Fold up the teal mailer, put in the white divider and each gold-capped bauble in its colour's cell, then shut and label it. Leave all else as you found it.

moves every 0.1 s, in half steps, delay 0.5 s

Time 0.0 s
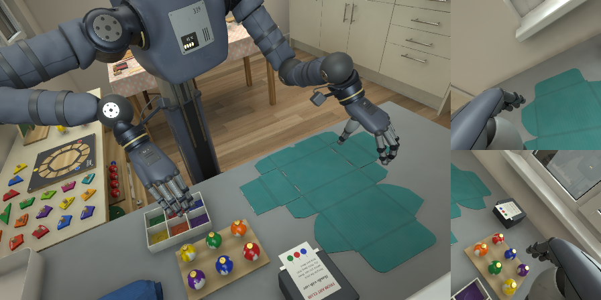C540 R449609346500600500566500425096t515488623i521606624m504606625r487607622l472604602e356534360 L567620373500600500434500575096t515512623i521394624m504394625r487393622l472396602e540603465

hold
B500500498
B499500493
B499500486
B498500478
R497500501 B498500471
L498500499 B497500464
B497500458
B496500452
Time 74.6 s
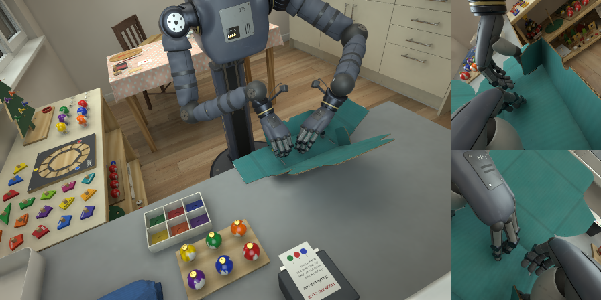C540 R525653425500600507547506412037t514521624i521573625m504573625r488574622l472576609e441631468 L550658430498600498589503546096t515510623i522396625m504395625r487395621l472397603e609599509

R486490471487500491500
R463486455481500485500t500497500
R422488447486502478500 L503530502
R395496437495502475500t499499500
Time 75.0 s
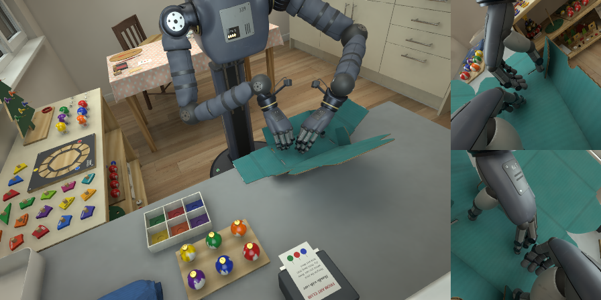C540 R525653433498599511546511412036t516523624i521573625m504573625r488574622l472576609e440631465 L550658430498600498589503546096t515510623i522396625m504395625r487395621l472397603e609599509

R400502416507502478500e380460492
R427508393518504483500t499501500e428454464
R466514371528504490500
R503516374529502496500
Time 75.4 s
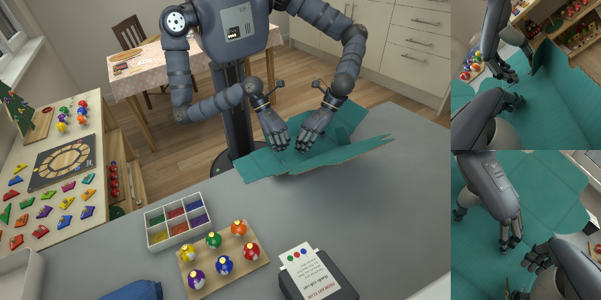C540 R517650425508600501546497411039t516520624i521573625m504573625r488574622l472576609e427630466 L550658430498600498589503546096t515510623i522396625m504395625r487395621l472397603e609599509

R538514408518502498500
R548512458
R535510512499500502500
R512506547494500501500
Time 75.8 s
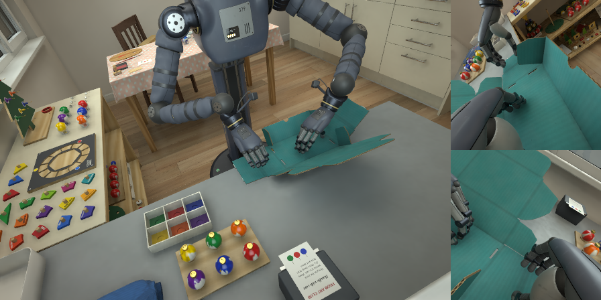C540 R501652405521597511544501410038t515520624i521573625m504573625r488574622l472576609e411621460 L550658430498600497589503546096t515510623i522396625m504396625r487395621l472397603e609599509

R492506562492500502500
R485506565489500502500 Lt497495500
R496506567486500503500i500499500
R513506567481500504500i500498500
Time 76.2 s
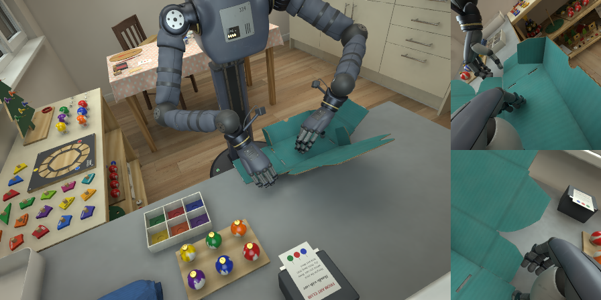C540 R508653395522596519543508410038t515520624i521574625m504573625r488574622l472576609e421620452 L550658430498600498589503546096t516510623i522396625m504396625r487395621l472397603e609599509

R534504561477500506500 Lt497495501
R550502551474500509500i500498500 Lm499503501
R562500537475502512500
R568500521475502512500
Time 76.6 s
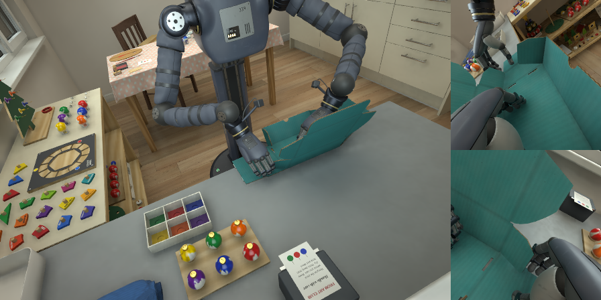C540 R506654408521597510543500410039t515520624i521575625m504573625r488574622l472576609e415624461 L550658430498600498589503546096t515511623i522396625m504395625r487395621l472397603e609599509

R573498503477502509500
R567500487482502505500e564508490
R553502471487502501500e547500481 L505528503
R537504462491500499500e531496482 Lm499502502
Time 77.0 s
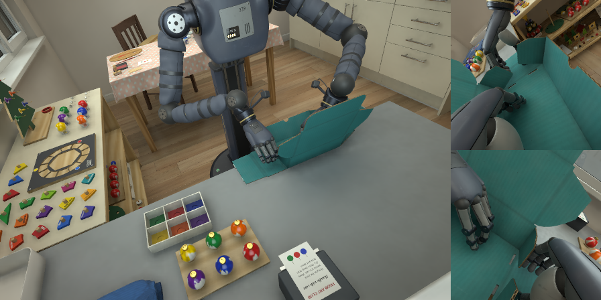C540 R515654419515599492543486411038t515520624i521573625m504573625r488574622l472576609e423630469 L550658430498600498589503546096t515512622i522396625m504396625r487395621l472397603e609599509

R522502467
R506502477501500498500i500502500 Lm499502502
R489502488505500496500i500502501
R465502491512498493500i500503501
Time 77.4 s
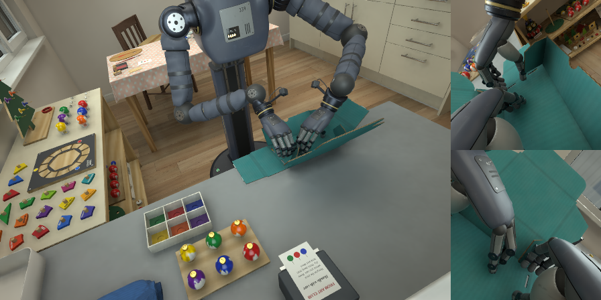C540 R528653418510597478542476413037t515520624i521571625m504573625r488574622l472576609e436632468 L550658430498600498589503546096t515511623i522396625m504396625r487395621l472397603e609600509

R432498483523494487500
R409494470531494480500
R403492461532494478500e390462481
R423492465525496481500i500499499e410460480
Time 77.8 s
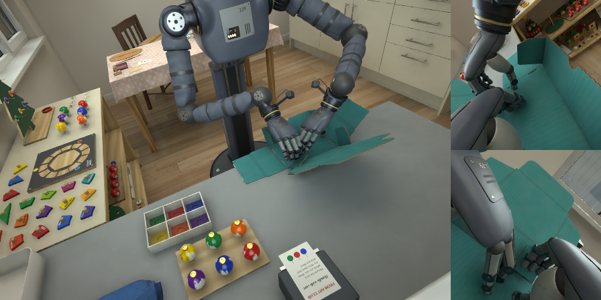C540 R530653413512597478542475413038t515520624i521572625m504573625r488574622l472576609e437631466 L550658430498600498589503546096t515511623i522396625m504396625r487395621l472397603e609599509

R460496478514498490500e452476489 Lt498495501
hold
L506530502
Lm499501501
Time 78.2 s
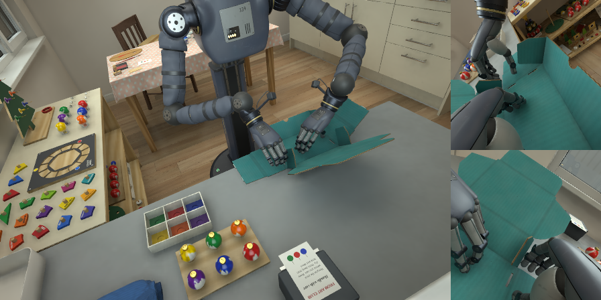C540 R513651409525597497543486411038t515520624i521574626m504573625r488574622l472576609e418626464 L550658430498600498589503546096t515511623i522396625m504396625r487395621l472397603e609599509

hold
hold
hold
R504504493
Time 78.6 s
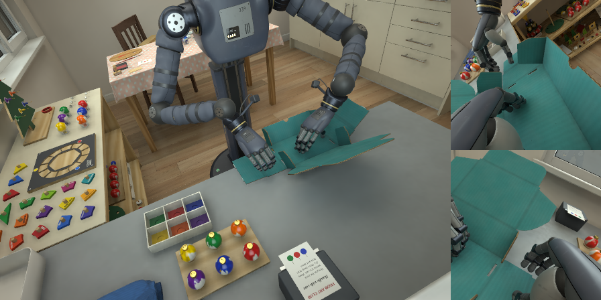C540 R508650407530596503543489410038t515520624i521573625m504573625r488574622l472576609e412623463 L550658430498600498589503546096t515511623i522396625m504396625r487395621l472397603e609599509

R503506492
hold
R503504495
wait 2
R477502506506492487500
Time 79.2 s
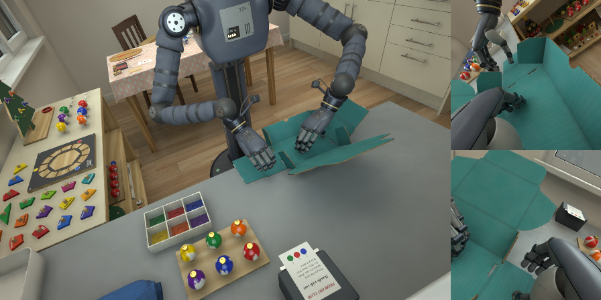C540 R508651407529596503543489410038t515520624i521573625m504573625r488574622l472576609e412623463 L550658430498600498589503546096t515511623i522396625m504396625r487395621l472397603e609599509

R453502516511482476500
R436502524516478470500
R436500524518476466500
R447500517515480471500
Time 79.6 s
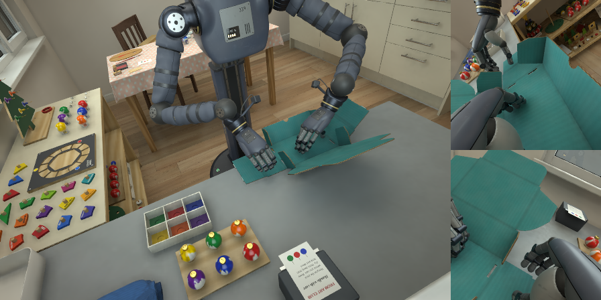C540 R508651407529596503543489410038t515520624i521573625m504573625r488574622l472576609e413623462 L550658430498600498589503546096t515510623i522396625m504395625r487395621l472397603e609599509

R463500509509488480500
R481502504505494489500
Lm499502501
hold
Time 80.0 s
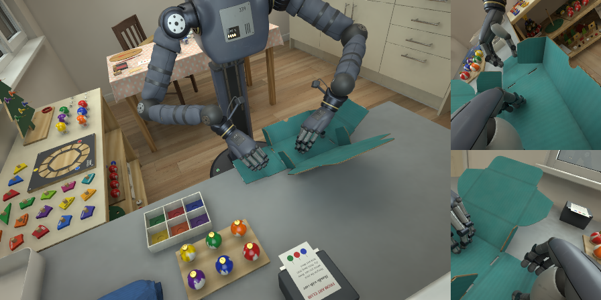C540 R499651412544589515552488416038t515520624i521573625m504573625r488574622l472576609e393613465 L550658430498600498589503546096t515510623i522396625m504395625r487395621l472397603e609599509

Lm499503502
Rt500496500i500504500m500504500r500504500l500504500
Rt500487500i500513500m500513500r500512500l500512500
Rt500480500i500520500m500520500r500520500l500516498
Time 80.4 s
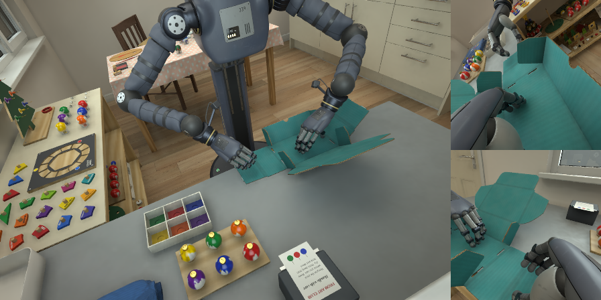C540 R492650415554581523557485419038t515520624i521573625m504573625r488574622l472576609e385605465 L550658430498600498589503546096t515510623i522396625m504395625r487395621l472397603e609599509

Rt500476499i500524500m500524500r500521500l500518495 Lm498503502
Rt501475496i500524496m500525497r500523497l500520491
Rt501478493i500524490m500521494r500521494l500520488
Rt501478489i500520488m500522488r500524487l498522483
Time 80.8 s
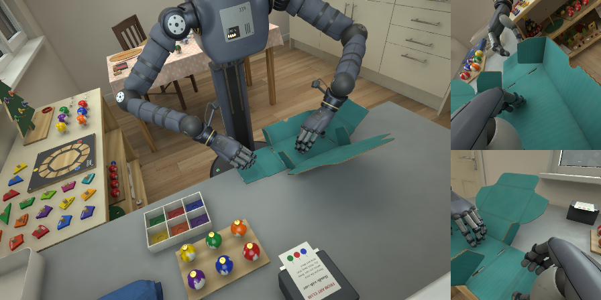C540 R492650415554581523557485419048t515515625i521578625m504579625r488580622l472582610e385605465 L550658430498600498589503546096t515510623i522396625m504395625r487395621l472397603e609599509

Rt497480487i500517488m500520487r500522485 Lt497496500
Rt499486489i500512490m500514489
Rl499504495
Rt501498497l499504495 L503530502
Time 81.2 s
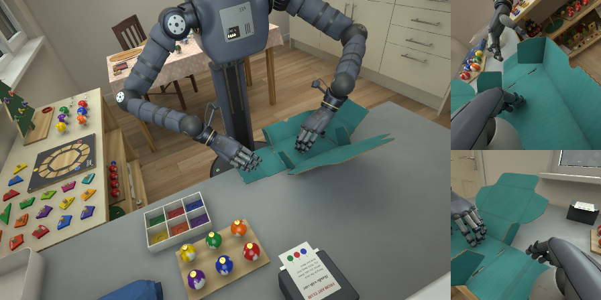C540 R492650415554581523557485419096t515485621i521610621m504610623r488609619l472607600e386605465 L550658430498600498589503546096t515510623i522396625m504395625r487395621l472397603e609599509

R504504493503500499500l499504495 Lm498503501
R519510486507500497500i500501500
R537516474512498493500 Lt497495501
R556520463517498490500 Lm499503501
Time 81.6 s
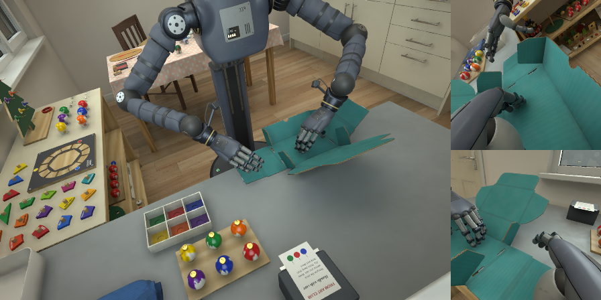C540 R492650415554581523557485419096t514464608i521628608m504630609r487631605l470621588e386605465 L550657430498600498589503546096t515510623i522396625m504395625r487395621l472397603e609599509

R567522454518498488500
R573522455518498488500
R571520463518498488500
R564516488511500491500 Lm499502502
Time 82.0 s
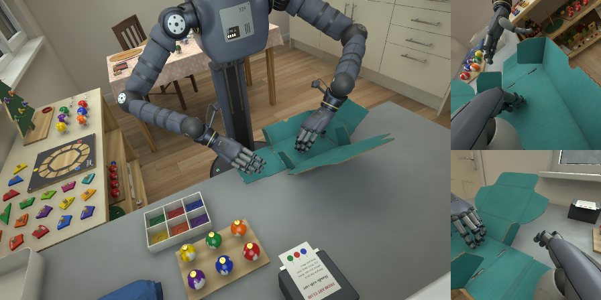C540 R496651413555579527558488419096t515464607i521630607m504630608r487631604l470624585e389608462 L550658430498600498589503546096t515511622i522396625m503396625r487395621l472397603e609599509

R554514510502500494500
R538512523498500492500 Lm499502502
R521510529498500489500
R506508531498500484500
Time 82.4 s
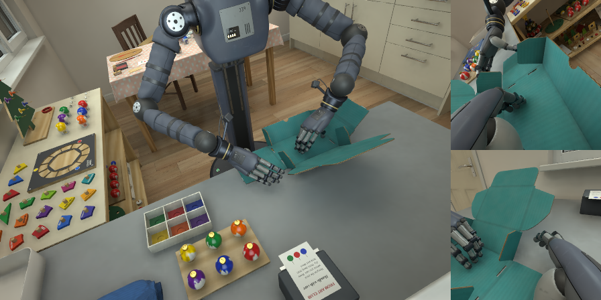C540 R511655405562569538558493419096t515464607i521630607m504630608r487631604l470624585e405615455 L550658430498600498589503546096t515512622i522396625m504396625r487395621l472397603e609599509

R496506534495498482500 Lt498495501
R490504537494498484500
R490504537493500488500i501498501
R499508526493512493500
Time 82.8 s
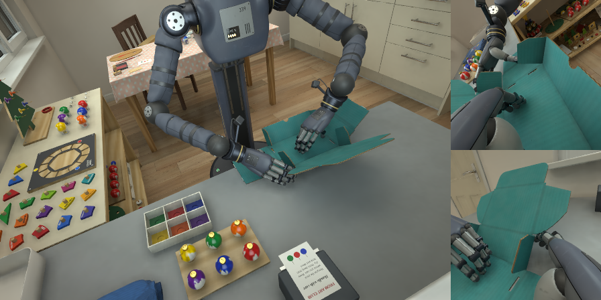C540 R519656409566564539558489419096t515464607i520631607m504630608r487631604l470624585e410619458 L550658430498600498589503546096t515511622i522396625m504396625r487395621l472397603e609599509

R510512517492522497500 Lm499502502
R517512514493526500500i501497501e502518540
R521508512494526501500t498500500i500497502
R520504509497524501500t497500500i500496503
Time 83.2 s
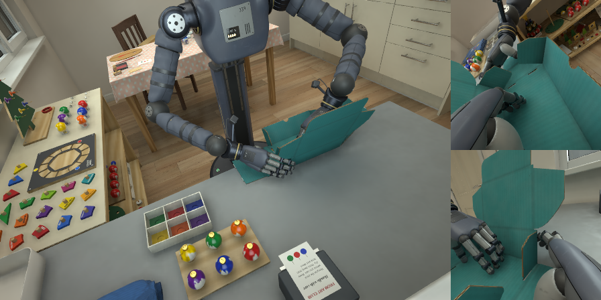C540 R517656417573558536556479420096t515464607i521632606m504630608r487631604l470624585e407623467 L550658430498600498589503546096t515511622i522396625m504396625r487395621l472397603e609599509

R517504504499518502500
R509506501499510502500t498501500
R510506499502506501500 Lm499501501
R510500499511504502500t501501501i501497502
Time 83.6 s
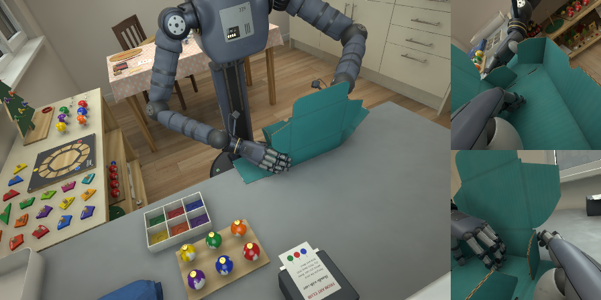C540 R520657420578559520542475413096t517463606i521631605m504630608r487631604l470624585e408627476 L550658430498600498589503546096t515511622i522396625m504396625r487395621l472397603e609599509

R507494500519502503500t502501502
R508490498521500502500t505501502
R508486496519498501500t508500501
R509486494519500503500t511500501i501498502
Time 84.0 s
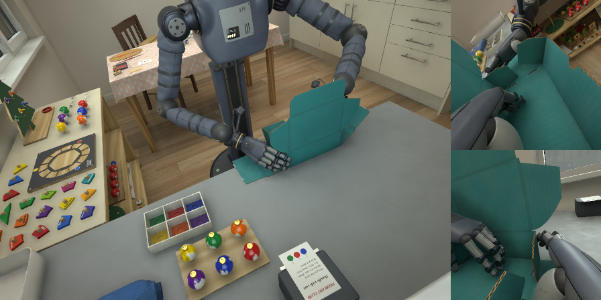C540 R521657420579560514535476410096t512463605i521630607m504630608r487631604l470624584e413631485 L550658430498600497589503546096t515511622i522396625m504396625r487395621l472397603e609599509

R509484494522502507500t512500501 Lm499500502
R508480496523502508500t513500500i501499501
R508478496522500507500t514500500
R508486496516500506500t513500501i501499501
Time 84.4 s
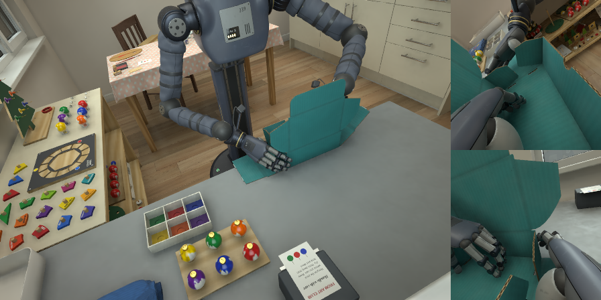C540 R521655421577559523537487408096t508464606i521629607m504630608r487631604l470624584e415632484 L550658430498600498589503546096t515511622i522396625m504396625r487395621l472397603e609599509

R508494496508502503500t512501501i501500501 Lm499500501
Rt511501501
Rt511501500
Rt511502501i500499500
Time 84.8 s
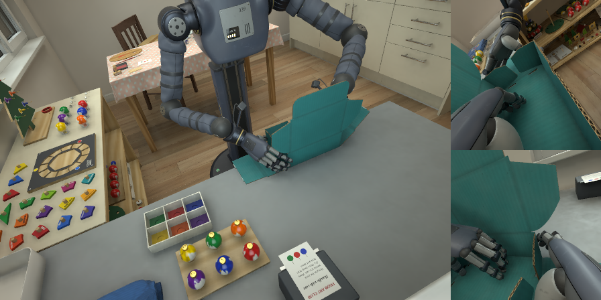C540 R521652421574559532538502407096t512463605i521629608m504630608r487631604l470624584e417632482 L550658430498600497589503546096t515511622i522396625m504396626r487395621l472397603e609599509

hold
hold
Lm499499501
Rt511503502
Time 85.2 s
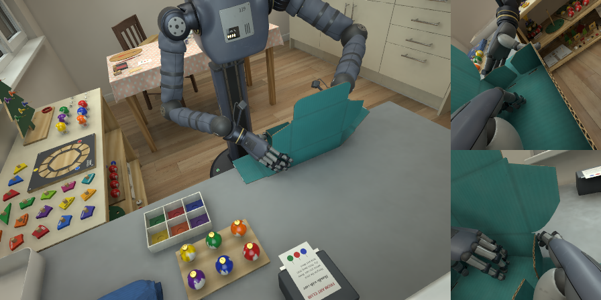C540 R521651420574559533538505408096t514463605i521630608m504630608r487631604l470624584e417632481 L550658430498600498589503546096t515511622i522396625m504396625r487395621l472397603e609599509

hold
Lm498499501
R509498497i501500500
hold
Rt511502501
hold
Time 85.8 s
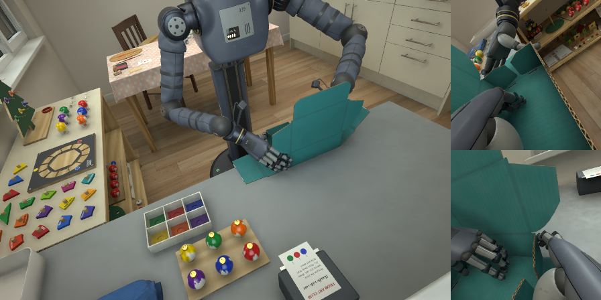C540 R520651420574559534538505408096t515463606i521629607m504630608r487631604l470624584e417632481 L550658430498600498589503546096t515511622i522396625m504396625r487395621l472397603e609599509

Rt510502500
Rt509502500
Ri500499500
Rt508501500
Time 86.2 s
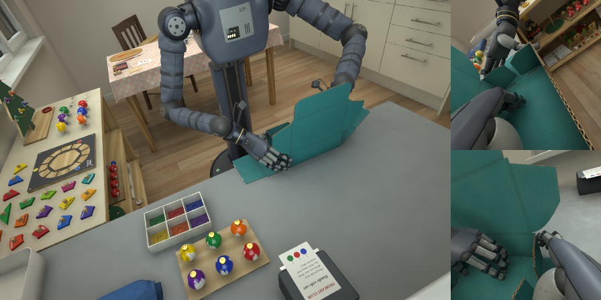C540 R520651420574559534538505408096t515463606i521630607m504630608r487631604l470624584e417632481 L550658430498600498589503546096t515511622i522396625m504396625r487395621l472397603e609599509

Lm498498501
hold
hold
Rt507500499
hold
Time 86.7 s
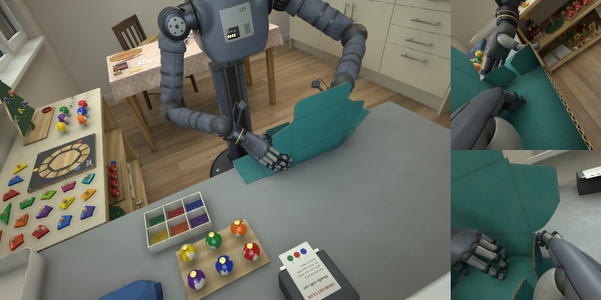C540 R521651420574559534538505408096t515464606i521629607m504630608r487631604l470624584e417632481 L550658430498600498589503546096t515511622i522396625m504396625r487395621l472397603e609599509

hold
Ri500500501
Rt507499499
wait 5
Ri501498501
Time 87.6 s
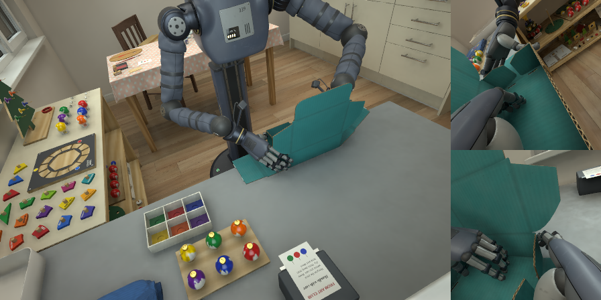C540 R521651420574559534538505408096t514463605i521631607m504630608r487631604l470624584e417632481 L550658430498600498589503546096t515511622i522396625m504396625r487395621l472397603e609599509

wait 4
Lm498498501
Rt507500500
hold
R505496496506502502500
R502492497509502504500 Lm499497501
R502490497513502506500
R505490496513502506500t505500499
R505492496511502505500
R507492497511504505500t504501500
R508494498509506504500t503501500
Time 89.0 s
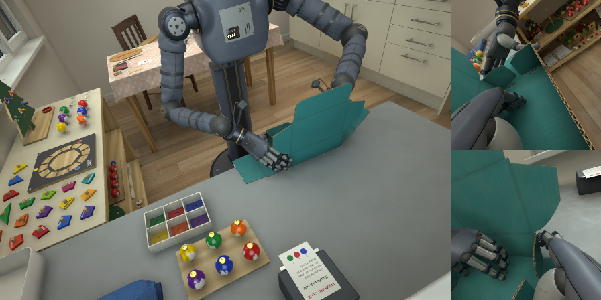C540 R521651420573558535538507408096t515463605i521630607m504630608r487631604l470624584e417632480 L550658430498600498589503546096t515511622i522396625m504396625r487395621l472397603e609599509

R508496498506508502500
R511498498503512502500i501498502
R514500500503514502500 Lm498498500
R513504499502514501500t501500500
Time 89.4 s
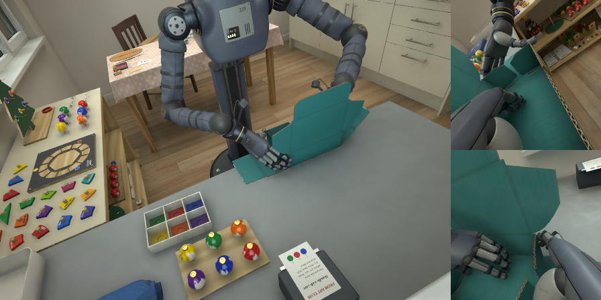C540 R520649421571558539538515409096t516463605i521630607m504630608r487631604l470624584e419631478 L550658430498600498589503546096t515511623i522396625m504395625r487395621l472397603e609599509

R511506498503514499500t499499499
R511506495502512497500 Lm498498501
R511508491500508493500t498500499
R509510487499504494500t498500499i500498501
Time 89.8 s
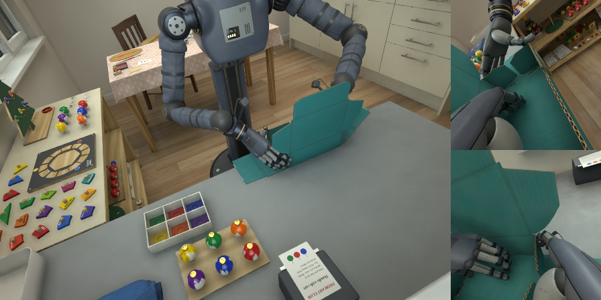C540 R522648421573557537532519407096t518463605i521630607m504630608r487631604l470624584e421633480 L550658430498600498589503546096t515511623i522396625m504395625r487395621l472397603e609599509

R510510482t497500499
R508510484499500502500i500498501
Rt496501499
Ri500499500 Lm499498502
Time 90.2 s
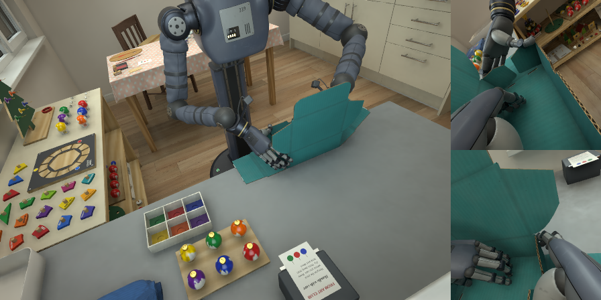C540 R524648421577555531524520405096t518463605i522630607m504630608r487631604l470624584e424634484 L550658430498600498589502546096t515511623i522396625m504395625r487395621l472397603e609599509

Rt496501499
Rt496500499i500500501 Lm499499502
Ri500500501
hold
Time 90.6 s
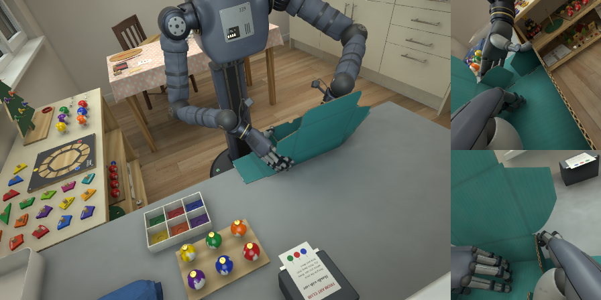C540 R525648419578555530523519405096t517462605i521629608m504630608r487631604l470624584e425634483 L550658430498600498589503546096t515511623i522396625m504395625r487395621l472397603e609599509

Ri500499500
Rt487505504i502494507m500494508l494496505
Rt486506505i503494507l498489512
Rt486506504m500494508l501490510 Lm499499500
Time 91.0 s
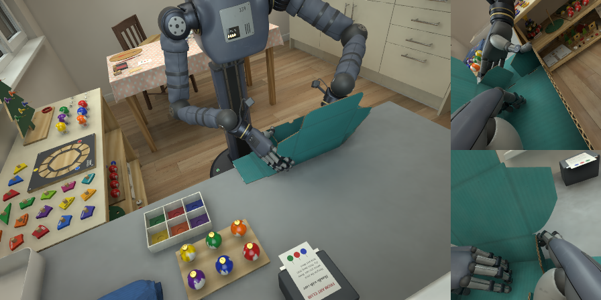C540 R525648419578555530523520405096t516463605i521629607m504630608r487631604l470624584e425634483 L550657430498600498589503546096t515511623i522396625m504395626r487395621l472397603e609599509

Rt487504502i503494504m500493507l504491508
Rm500493507l503493505
hold
Ri502498501m500494505
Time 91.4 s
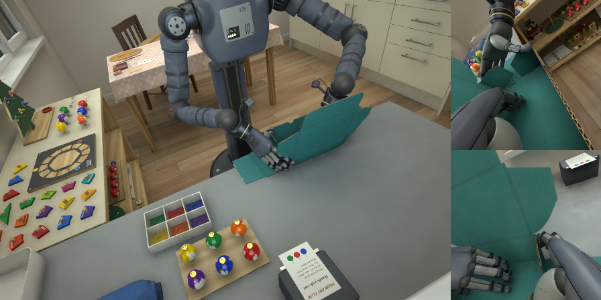C540 R525648418578555530522520405096t514464607i521629610m504626614r487631604l466619590e425634483 L550657430498600497589503546096t515511623i522396625m504395626r487395621l472397603e609599509

Rm501492506
hold
Ri501499501m500498499
Ri501498502m500502497
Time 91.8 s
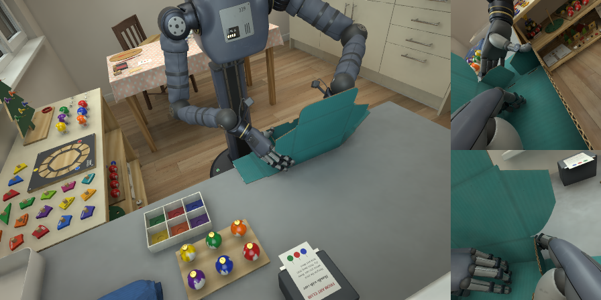C540 R524648418578554530522521405096t513465608i523626612m504621621r487631604l470608599e426634483 L550658430498600498589503546096t515511623i522396625m504395625r487395621l472397603e609599509

Rm500504495
Ri501497502m500501497 Lm499499502
Rm500499500
Ri500497502m500497503
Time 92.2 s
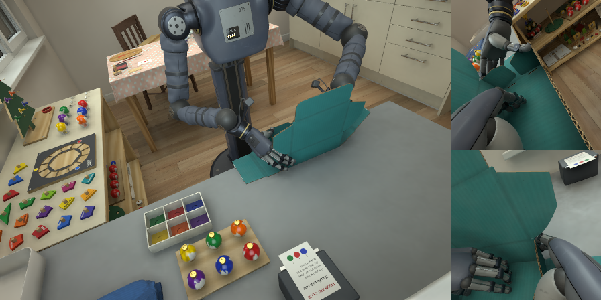C540 R524648418578554531523521405096t513465608i524625613m504619624r487631604l470608600e425634482 L550658430498600498589503546096t515511623i522396625m504395625r487395621l472397603e609599509

R504514498499500494500
R505514496508504484500
R506514494513506480500 Lm499499501
R507516493509504487500
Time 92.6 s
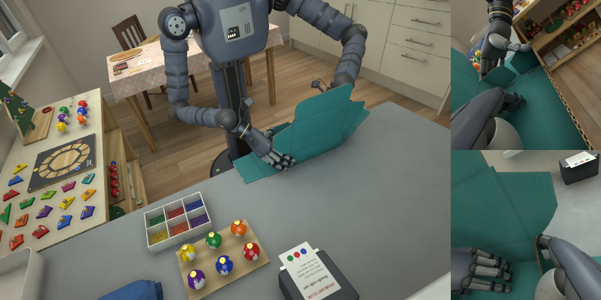C540 R525648419578554531523521405096t513465608i525625613m504621620r487631604l470608600e425634482 L550658430498600498589503546096t515511623i522396625m504395625r487395621l472397603e609599509

R506518492506502494500i500498502
R504518493507502500500i500497502l500497502
R505518496506502502500l499494504
Rl496493505
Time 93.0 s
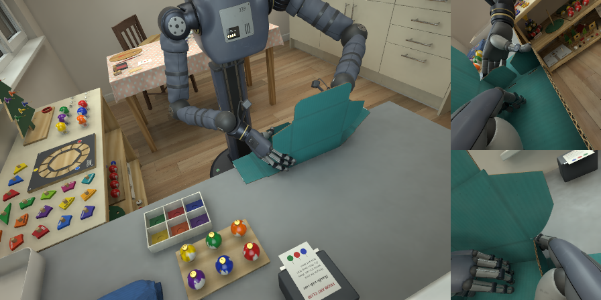C540 R525647418583545533523526406096t510466608i525624614m504619623r487631604l470608600e425634483 L550657430498600497589503546096t515511623i522396625m504395626r487395621l472397603e609599509

Rl493492505
Rt494503501l491495504
hold
Lm499499500
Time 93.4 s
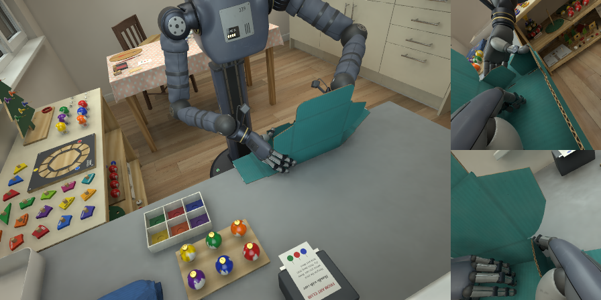C540 R525648418584542533522530407096t508466608i525622616m504618623r487631604l474607600e426634483 L550657430498600497589503546096t514511623i522396625m504395626r487395621l472397603e609599509

hold
hold
Lm500500501
hold
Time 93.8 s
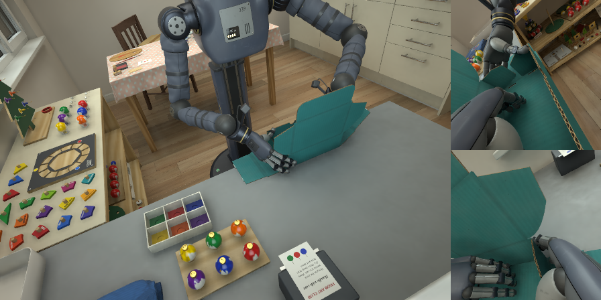C540 R525648417584542533522529407096t508467609i525621616m504618623r487631604l474602604e426634483 L550657430498600497589503546096t514511623i522396625m504395626r487395621l472397603e609599509

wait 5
Lm499500502
hold
hold
Ri499496503l497508495
Ri496493505l498506496
Rl499506496
Ri498494503l497505496
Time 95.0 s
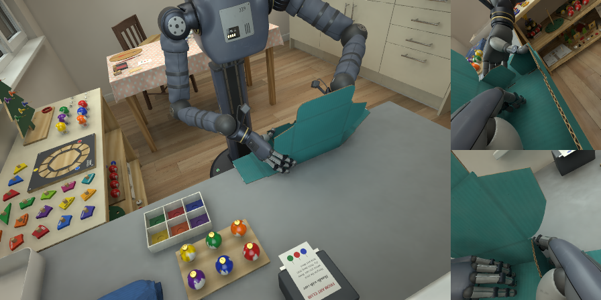C540 R525648417584542533522530407096t508467609i525621616m504618623r487631604l473601604e426634483 L550658430498600498589503546096t515511623i522396625m504395625r487395621l472397603e609599509

Ri500496502l495505497
R506516499500500500500t493503501l492505497
Rl489504498 Lm500500501
hold
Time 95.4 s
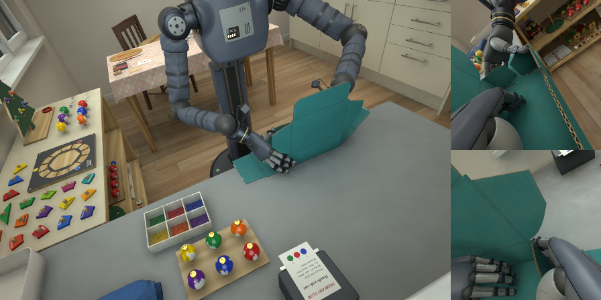C540 R525648418584542534522530407096t508467609i522619618m504618623r487631604l475604602e426634483 L550658430498600497589503546096t515511623i522396625m504395625r487395621l472397603e609599509

Ri501497502l495504498
Rl494507496
Rl492509494
Rl490509493
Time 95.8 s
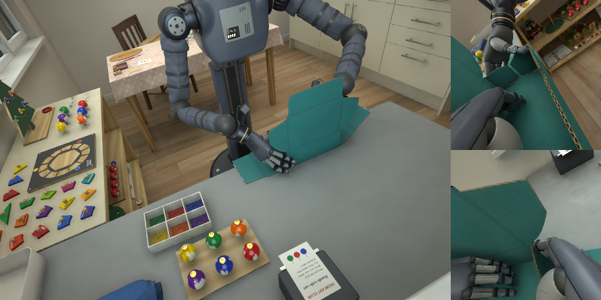C540 R525648417585542533521531407096t507467609i521617619m504618623r487631604l474605602e426634483 L550658430498600497589503546096t515511623i522396625m504395625r487395621l472397603e609599509

Rl488508494
Rl486507495 Lm499501501
hold
hold
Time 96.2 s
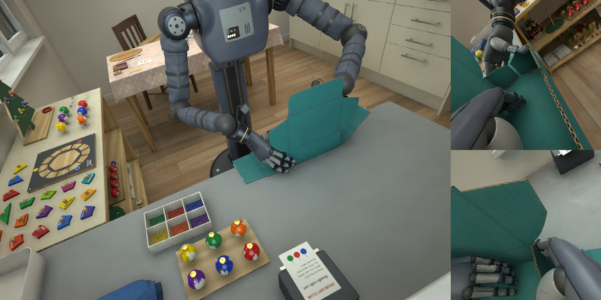C540 R525648418584542534522531407096t507468609i521617619m504618623r487631604l474608600e426634483 L550658430498600497589503546096t514511623i522396625m504395625r487395621l472397603e609599509

Lm500501501
hold
hold
hold
